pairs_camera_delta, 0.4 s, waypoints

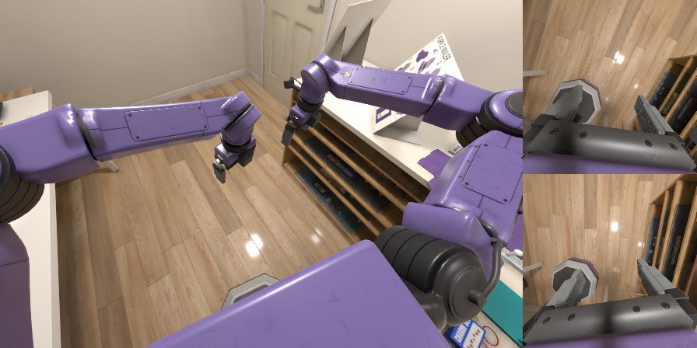R 114 -135 637, -12 47 88, 68 -60 42, 94. L -78 -20 556, -15 44 88, 68 -60 42, 94. Base. Head -23 55. Camera 585, 0 -57 -82

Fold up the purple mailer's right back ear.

R: position x=+0 y=+0 z=+0 rotation rx=+0.1 ry=+0.0 rz=-0.1 | L: position x=+0 y=+0 z=+0 rotation rx=+0.1 ry=+0.0 rz=+0.0 | base forward=+17 left=+0 turn_left=-2.7
